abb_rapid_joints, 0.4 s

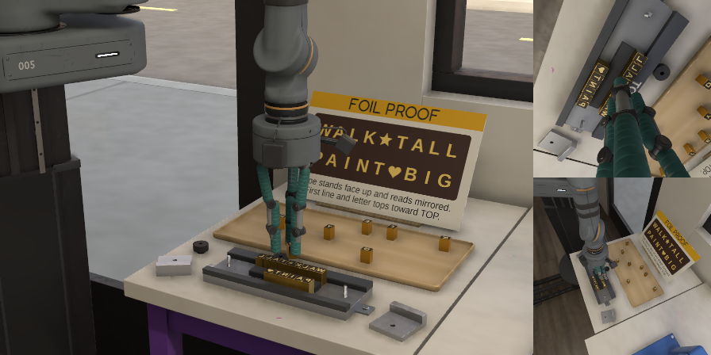R joints -57 31 60 120 5 -1 105, 419 263 70, 1 0 -100, -99 -11 -1, 20. Torso joints 869. Camera 1334 -431 587, -77 55 -34, 58 81 -1
MoveAbsJ [-56.7,30.8,60.1,120.2,4.9,-1.1,104.9], vmax, fine, tool0;
g_MoveTo 20.2;
Set_torso [869.0];

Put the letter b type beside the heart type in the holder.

MoveAbsJ [-60.4,43.4,60.6,126.7,3.2,-9.0,140.6], vmax, fine, tool0;
g_MoveTo 14.7;
Set_torso [868.0];
